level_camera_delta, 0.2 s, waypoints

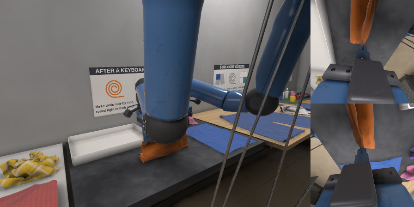R 119 286 756, 0 100 0, -51 0 86, 2. L -44 286 657, 0 100 0, 51 0 -86, 2. Base. Camera 388, -1 20 98, 100 4 0

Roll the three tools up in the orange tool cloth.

R491503515500500500501 L491504515500500500501
